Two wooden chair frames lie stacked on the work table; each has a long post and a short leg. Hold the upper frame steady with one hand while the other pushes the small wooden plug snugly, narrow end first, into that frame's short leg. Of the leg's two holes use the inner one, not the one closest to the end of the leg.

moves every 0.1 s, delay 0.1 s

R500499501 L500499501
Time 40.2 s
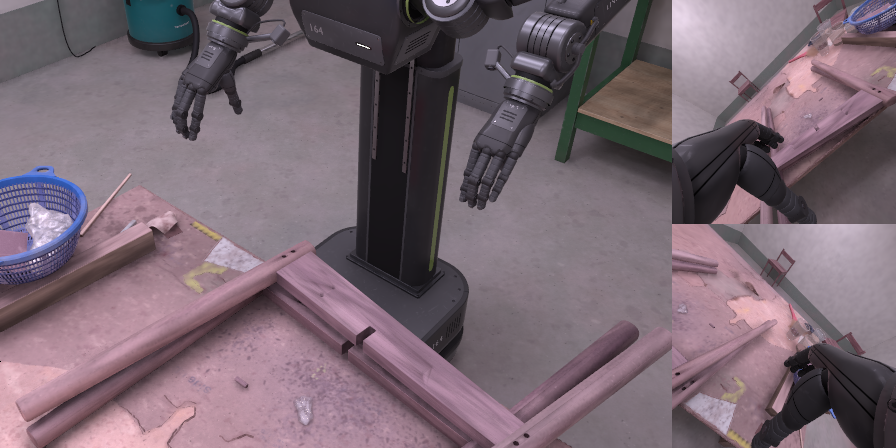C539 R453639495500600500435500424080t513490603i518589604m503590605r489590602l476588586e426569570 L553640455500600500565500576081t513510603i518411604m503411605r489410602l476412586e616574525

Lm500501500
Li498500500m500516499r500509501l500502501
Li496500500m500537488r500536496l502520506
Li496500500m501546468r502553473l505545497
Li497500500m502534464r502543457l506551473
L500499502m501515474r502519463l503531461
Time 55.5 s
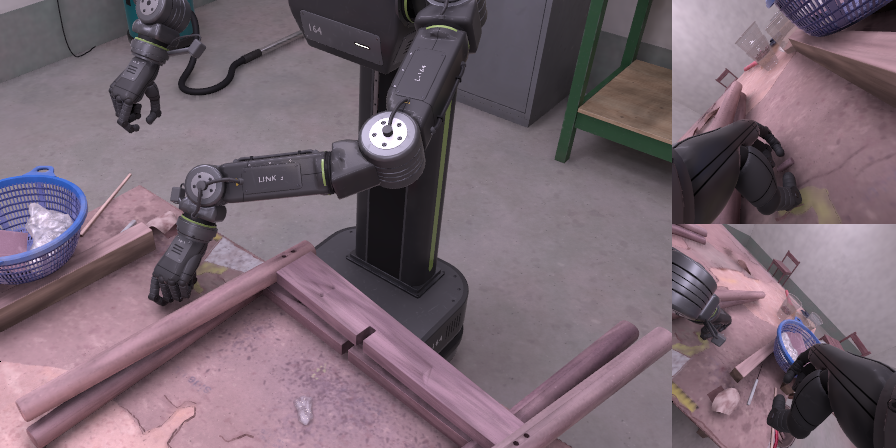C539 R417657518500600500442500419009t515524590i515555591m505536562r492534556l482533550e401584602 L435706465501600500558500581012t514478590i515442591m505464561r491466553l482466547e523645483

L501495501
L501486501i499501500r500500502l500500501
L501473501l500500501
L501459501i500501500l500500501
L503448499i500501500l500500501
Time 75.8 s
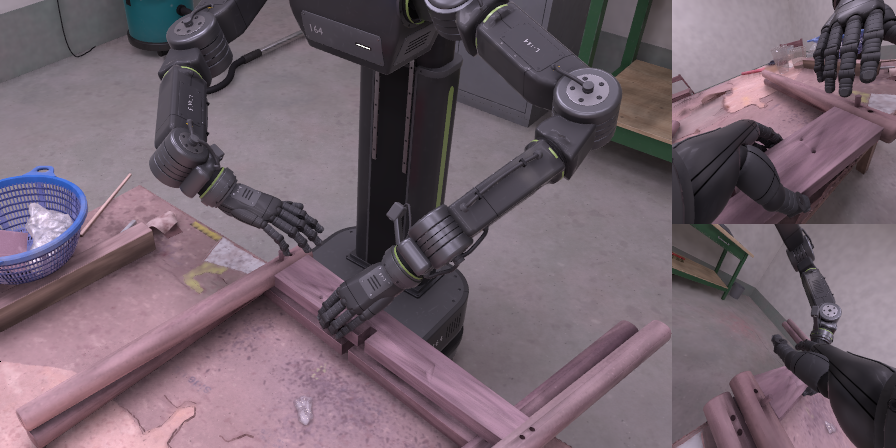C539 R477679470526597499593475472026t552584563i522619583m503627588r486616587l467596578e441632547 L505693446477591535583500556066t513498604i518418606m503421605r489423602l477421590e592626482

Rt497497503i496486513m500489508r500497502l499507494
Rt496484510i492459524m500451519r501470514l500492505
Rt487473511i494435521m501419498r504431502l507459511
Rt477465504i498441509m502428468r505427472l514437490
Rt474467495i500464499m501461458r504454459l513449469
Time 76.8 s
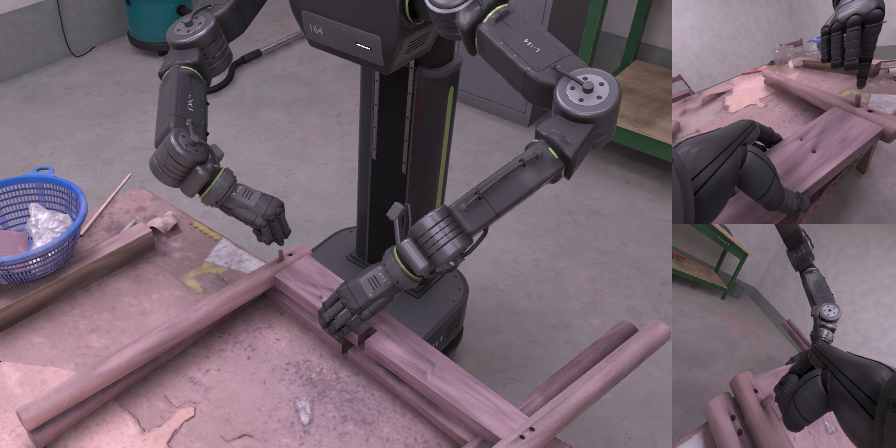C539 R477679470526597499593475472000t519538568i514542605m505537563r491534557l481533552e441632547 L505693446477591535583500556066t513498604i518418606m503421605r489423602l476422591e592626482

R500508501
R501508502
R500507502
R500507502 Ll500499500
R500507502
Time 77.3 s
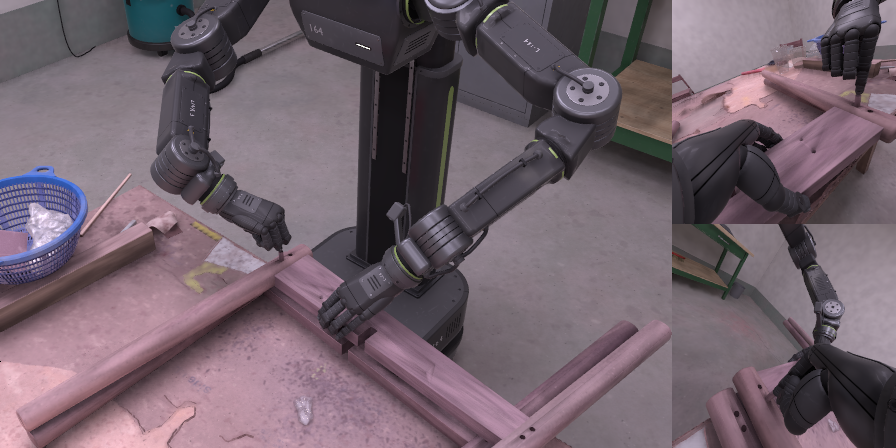C539 R477683470526597499593475472000t518537568i515540604m505537563r492534556l481533550e443633546 L505693446477591535583500556066t513497604i518418606m503421605r489423602l476421590e592626482

R500509502
R500512501
R500515501i500501500
R500517501
R499518502
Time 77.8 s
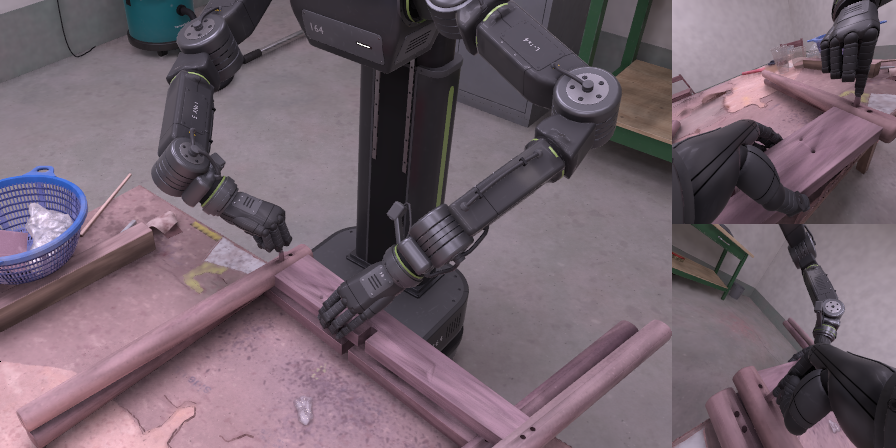C539 R478683469527596499593474472000t518537568i515538604m505537563r492534556l481533550e446633545 L505692446477591535583500556065t512497605i517417605m503420605r489422602l476420590e591627482

R499519502i500501500
R498519502i499502501
hold
R498519502i499503501
hold
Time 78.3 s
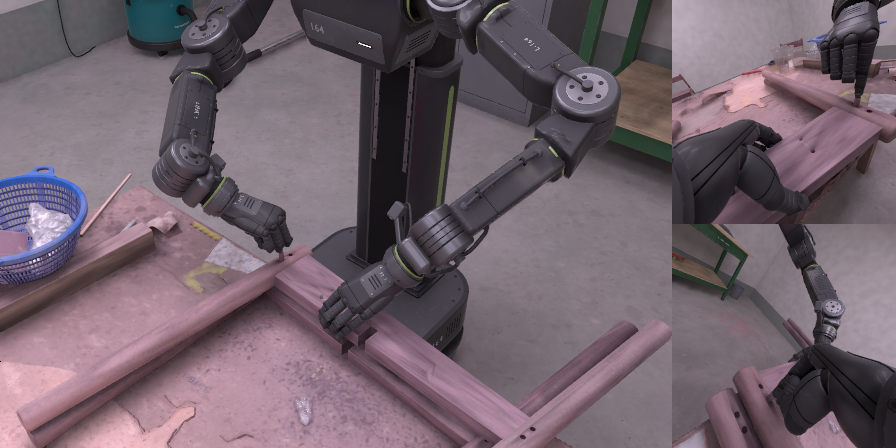C539 R478683469527596499592474472000t518537568i515538604m505537563r492534556l481533550e447633545 L505692446477591535583500556065t512497605i517417605m503420605r489422602l476420590e591627482

Ri499504501
Ri499502501
Ri499503501
Ri499503501 Lt498486500
R499514501i499505501 Lt499494500i501503501m500502500r500502500
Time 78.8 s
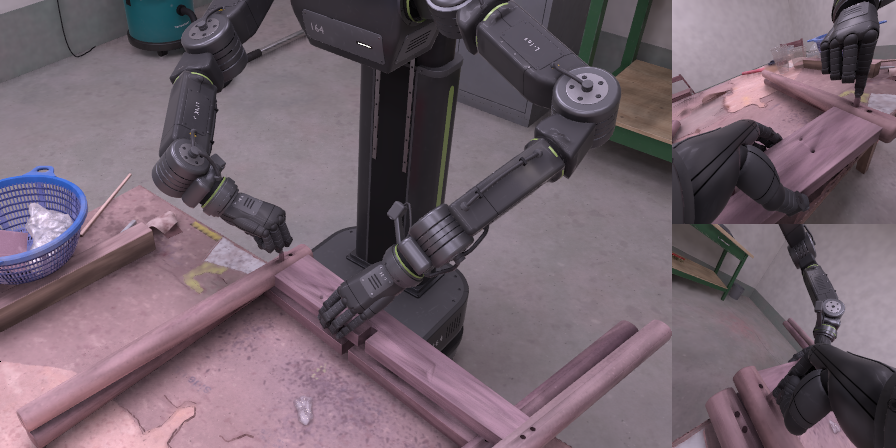C539 R478684469527596499592474472000t518537568i515538604m505537563r492534556l481533550e447633545 L505692446477591535583500556065t512497605i517417605m503420605r489422602l476420590e591627482

R499508501i499503501 L499499500t500501500i500499500m500499500r500499500
R499500502 L499498500i500499500l500499499
R499491502i499504501 L499497500t500501500i500499500m500498500r500498500l500498499
R499479502i499504501 L499497501t499502500i500498500m500497500r500497500l500497499
R500466502i499505501e484482502 Lt499504500i500496499m500495500r500495500l500496498
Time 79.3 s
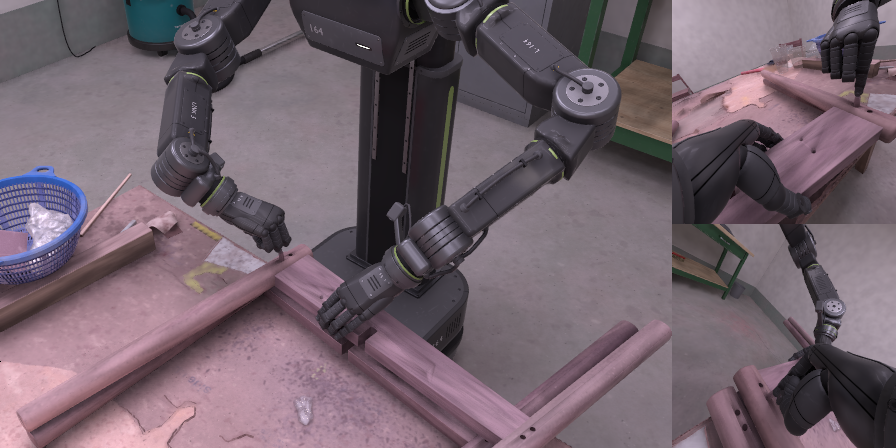C539 R477680469526597500593475472000t518537568i515539604m505537563r492534556l481533550e443633546 L505692445477591536583499555073t513501604i517414605m503416605r489419602l476418589e592627482

R497456508i500502501e475477506 Lt499511498m500493500r500493500l500494497
R492451514e468471509 Li500498499m500496500r501493500l500496498
R486452522i500501500e460471517 L500499501t501506499l500496498
R481455527i500499500 Lt501501500m501500500
R480462529 L501493499r500499500
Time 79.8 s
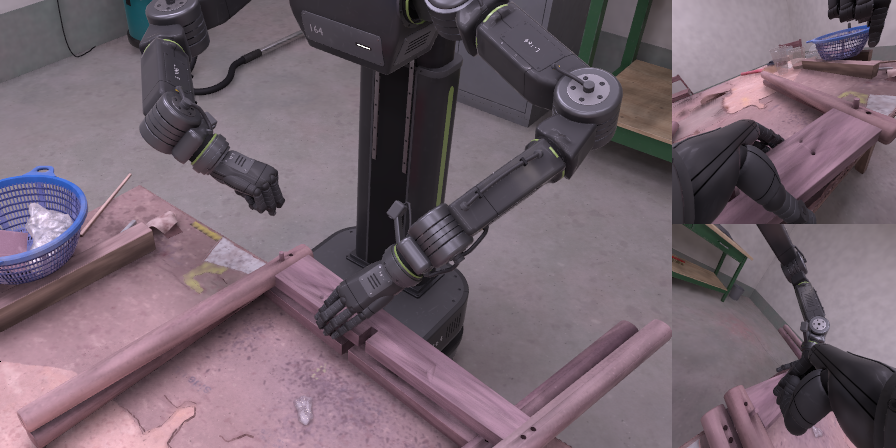C539 R473661476525597499593475472000t518537568i515540605m505537563r492534556l481533550e428621552 L505692446477591536584499555081t513510603i517414605m503411605r490411602l476413586e592626482

R481467528 L504485496
R484474523 L506475492i500497499
R487480519 L508467488
R492488512 L510461486
R496494507 L511458485
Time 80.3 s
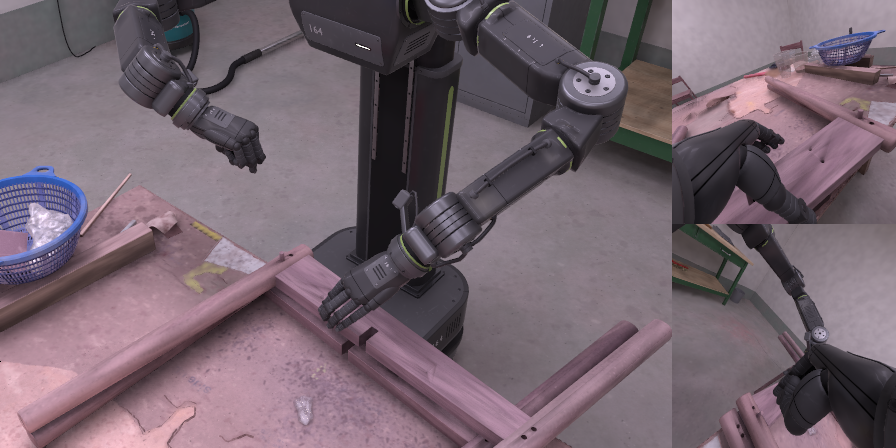C539 R467652483525597499593475472000t518537568i515540604m505537563r492534556l481533550e418616560 L508680441477591535583500555081t513510603i517413605m504411605r490411602l476413586e594623483

L510459486
L509463487
L507470490
L506476493
L504485496
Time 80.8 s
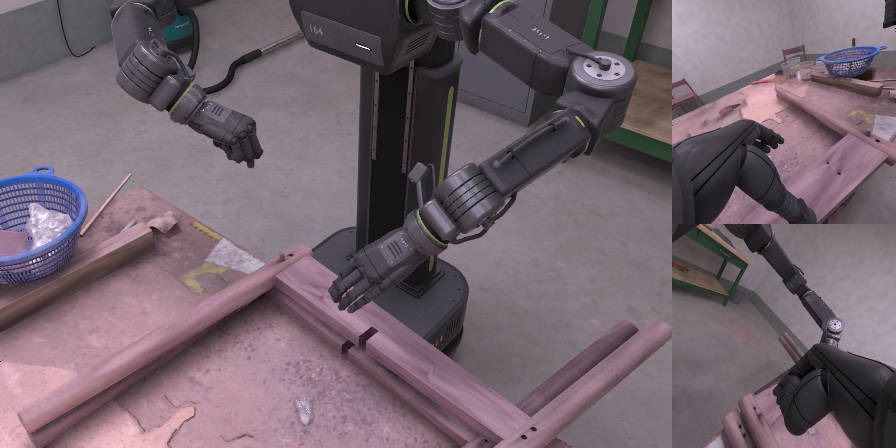C539 R467652484526597499593475472000t518537568i515540604m505537563r492534556l481533550e417616560 L511667436477591535583500555081t513510603i517413605m504411605r490411602l476413586e595620483

hold
hold
hold
hold
hold
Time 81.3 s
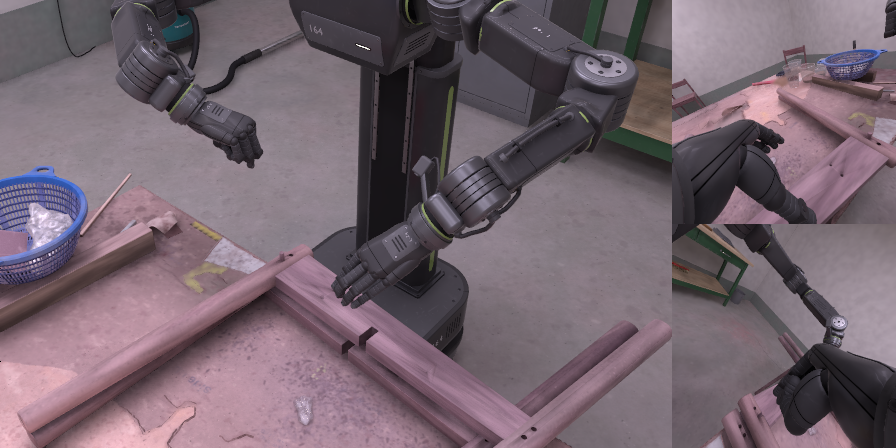C539 R467652484526597499593475472000t518537568i515540604m505537563r492534556l481533550e417616560 L511666435477591535583500555081t513510603i517413605m504411605r490411602l476413586e595619483

hold
hold
hold
hold
hold
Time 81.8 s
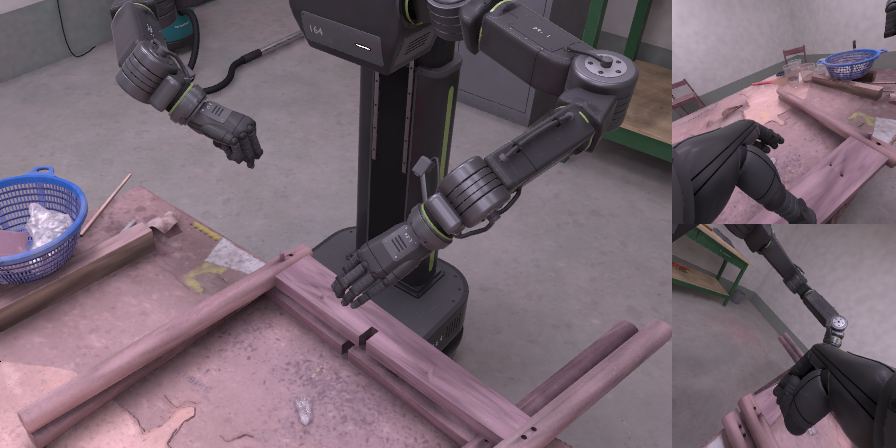C539 R467652484526597499593475472000t518537568i515540604m505537563r492534556l481533550e417616560 L511666435477591535583500555081t513510603i517413605m504411605r490411602l476413586e595619483

done
